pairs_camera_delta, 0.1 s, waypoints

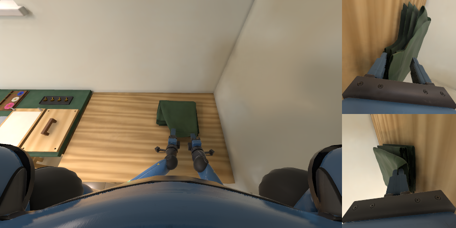R 145 146 794, -2 -48 88, 1 88 48, 2. L 15 137 813, 8 -50 86, 4 -86 -50, 59. Base. Head 0 57. Camera 1641, 0 -54 -84

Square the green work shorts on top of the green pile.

R: rotation rx=-0.7 ry=+0.0 rz=+0.1 grip=-2 | L: position x=-1 y=-8 z=+6 rotation rx=-0.1 ry=+0.0 rz=+0.0 | base forward=+0 left=-1 turn_left=+0.0 | head pan=+0.7 tilt=-0.2
